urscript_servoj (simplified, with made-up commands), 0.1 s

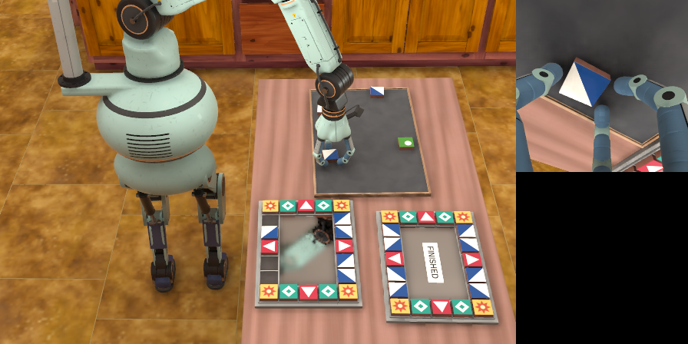R joints 112 56 98 13 30 49, -237 -484 787, -2 -1 -100, -99 -14 2, 50, tips 0 -53 147, 20 12 147, -20 11 146. Torso joints 277. Base. Camera -1670 -380 2104, 72 5 -69, 3 -100 -4
servoj([1.9527, 0.9702, 1.7024, 0.2254, 0.5192, 0.8547])
rq_move(166)
set_thumb([0.000, -0.053, 0.147])
set_index([0.020, 0.012, 0.147])
set_middle([-0.020, 0.011, 0.146])
set_torso([0.277])
set_base([0.000, 0.000, 0.0000])

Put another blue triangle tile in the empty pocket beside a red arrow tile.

rq_move(174)
set_thumb([0.000, -0.048, 0.147])
set_index([0.017, 0.010, 0.147])
set_middle([-0.017, 0.010, 0.146])
